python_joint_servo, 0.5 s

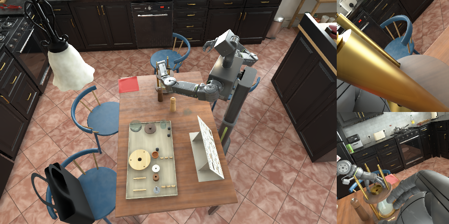R joints -49 42 67 130 120 -67 21, 301 -343 393, 8 86 -50, 100 -9 0, 27, tips 13 20 105, 18 59 106, 3 59 106, -11 60 102, -23 61 92. L joints 75 4 -89 57 89 -46 -18, 592 -103 206, 0 0 -100, -40 92 0, 75, tips 13 4 104, 20 -83 105, 5 -83 105, -8 -33 55, -18 -33 50. Torso joints 812. Base. Camera -83 1112 1516, 27 -52 -81, -89 -46 0
right.servo_j([-0.852, 0.741, 1.163, 2.267, 2.089, -1.169, 0.375])
right.gripper.move(0.027)
right.move_thumb(0.013, 0.020, 0.105)
right.move_index(0.018, 0.059, 0.106)
right.move_middle(0.003, 0.059, 0.106)
right.move_ring(-0.011, 0.060, 0.102)
right.move_little(-0.023, 0.061, 0.092)
left.servo_j([1.309, 0.078, -1.558, 0.993, 1.546, -0.797, -0.316])
left.gripper.move(0.075)
left.move_thumb(0.013, 0.004, 0.104)
left.move_index(0.020, -0.083, 0.105)
left.move_middle(0.005, -0.083, 0.105)
left.move_ring(-0.008, -0.033, 0.055)
left.move_little(-0.018, -0.033, 0.050)
torso.move(0.812)
base.move(0.000, 0.000, 0.000)

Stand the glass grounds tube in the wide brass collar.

right.servo_j([-0.852, 0.740, 1.162, 2.267, 2.089, -1.169, 0.373])
right.move_ring(-0.011, 0.059, 0.102)
left.servo_j([1.413, 0.111, -1.542, 1.078, 1.574, -0.872, -0.244])
left.gripper.move(0.063)
left.move_thumb(0.013, -0.002, 0.105)
left.move_index(0.020, -0.079, 0.106)
left.move_middle(0.005, -0.079, 0.105)
